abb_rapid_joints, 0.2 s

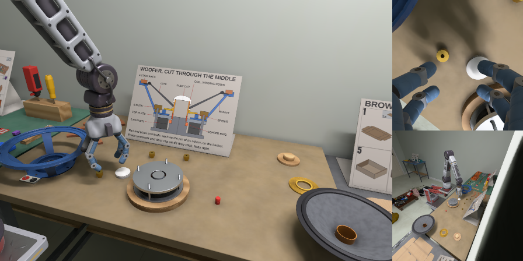R joints 22 13 135 0 32 16, 646 -134 66, 0 0 -100, 79 -61 -1, 52, tips 18 -34 147, 18 34 146, -18 34 147, -18 -34 147. Torso joints 330. Base. Camera 108 -533 488, 87 21 -45, 26 -96 5
MoveAbsJ [21.7,12.7,135.2,0.2,32.3,15.8], vmax, fine, tool0;
g_MoveTo 52.0;
Set_thumb [18.2,-34.3,146.5];
Set_index [18.4,33.7,146.5];
Set_middle [-18.4,34.0,146.9];
Set_ring [-18.4,-34.0,146.6];
Set_torso [330.0];
Set_base [0.0,0.0,0.0];

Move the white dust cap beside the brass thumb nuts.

MoveAbsJ [23.5,17.2,131.5,0.0,31.6,-0.2], vmax, fine, tool0;
g_MoveTo 53.3;
Set_thumb [18.2,-35.0,146.6];
Set_index [18.4,34.7,146.5];
Set_middle [-18.4,35.2,146.9];
Set_ring [-18.4,-35.1,146.6];
